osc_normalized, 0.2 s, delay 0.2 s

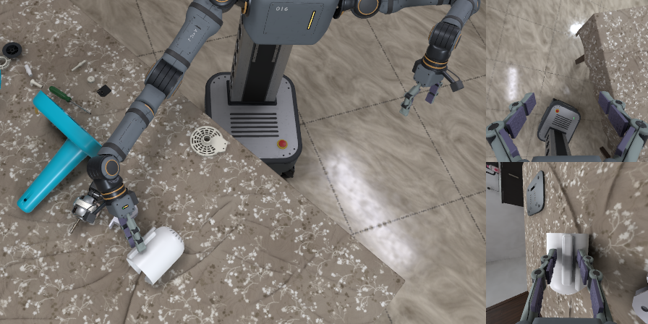R 741 -464 100, 69 33 -64, -47 -47 -75, 38. L 424 335 276, 39 -3 -92, 48 -85 23, 106. Camera 1162 -365 1549, -41 13 -90, 7 99 11

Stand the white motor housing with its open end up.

[0.002, -0.002, -0.001, 0.000, 0.000, 0.000, 1.00, 0.000, 0.000, 0.000, 0.000, 0.000, 0.000, -1.00]
